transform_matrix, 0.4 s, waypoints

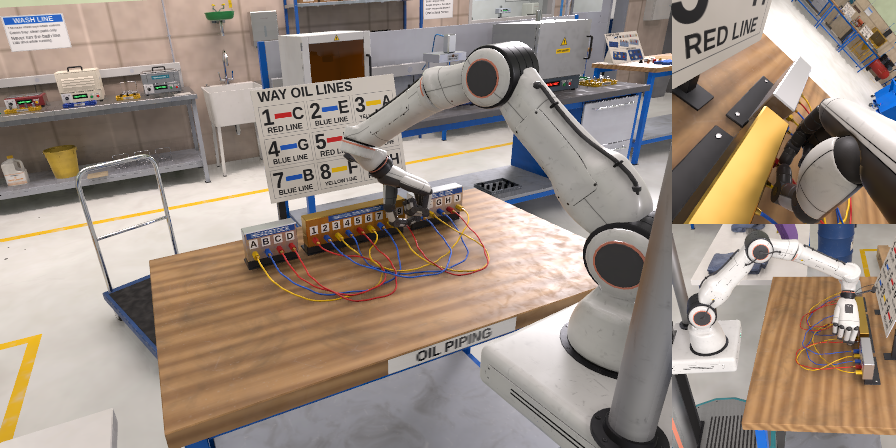R 671 -17 46, -8 1 -100, -9 -100 0, 0, tips 24 57 155, 26 76 157, 9 61 97, -14 57 87, -30 57 78. Base. Camera -291 678 590, 82 -41 -41, -47 -88 -6
matrix: 0.993 -0.089 -0.080 0.671 -0.088 -0.996 0.007 -0.017 -0.081 0.000 -0.997 0.046; gripper: 0.000; thumb: 0.024 0.057 0.155; index: 0.026 0.076 0.157; middle: 0.009 0.061 0.097; ring: -0.014 0.057 0.087; little: -0.030 0.057 0.078
base: 0.000 0.000 0.000

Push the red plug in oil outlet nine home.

matrix: 0.993 -0.088 -0.079 0.682 -0.088 -0.996 0.006 -0.019 -0.079 0.001 -0.997 0.046; thumb: 0.026 0.065 0.150; index: 0.028 0.066 0.152; middle: 0.009 0.062 0.092; ring: -0.015 0.058 0.082; little: -0.030 0.058 0.073
